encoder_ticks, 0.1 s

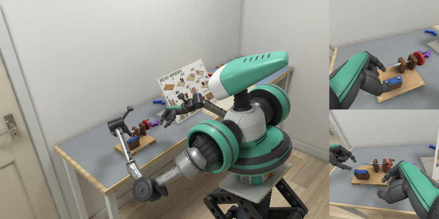R joints 43 22 -39 126 23 -80 82, 497 39 948, 13 68 -73, 98 -18 1, 11, tips 16 29 125, 15 66 126, 7 44 75, -10 40 66, -21 39 59. L joints 45 40 -15 99 62 -74 32, 603 202 930, 0 -54 -84, -100 1 0, 19, tips 15 -23 125, 15 -71 126, 6 -43 73, -10 -40 66, -22 -39 59. Torso joints 196. Base. Camera -465 902 1773, 64 -58 -50, -70 -71 -6
2537,2301,1600,3482,2310,1138,2981,11,16,29,125,15,66,126,7,44,75,-10,40,66,-21,39,59,2563,2500,1875,3175,2753,1208,2417,19,15,-23,125,15,-71,126,6,-43,73,-10,-40,66,-22,-39,59,196,0,0,2048

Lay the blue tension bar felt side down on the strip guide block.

2504,2330,1615,3573,2313,1092,3001,11,16,29,125,15,66,126,7,44,75,-10,40,66,-21,39,59,2571,2538,1916,3228,2793,1153,2445,19,15,-24,125,15,-70,126,7,-43,74,-10,-40,65,-21,-39,59,196,0,0,2048
